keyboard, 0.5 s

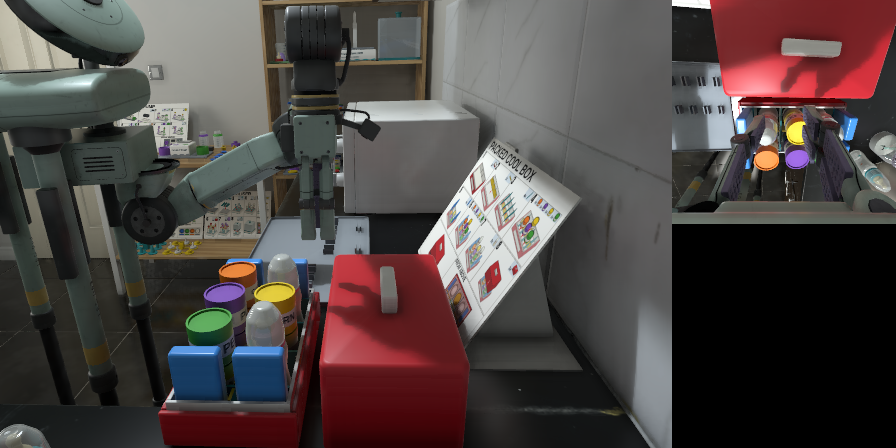R -30 228 621, -1 100 -8, -3 -8 -100, 48. Base. Camera 451, -1 35 94, 100 3 0

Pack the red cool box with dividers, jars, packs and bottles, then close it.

> d26 r5 s14 k3 e31 l4 x3
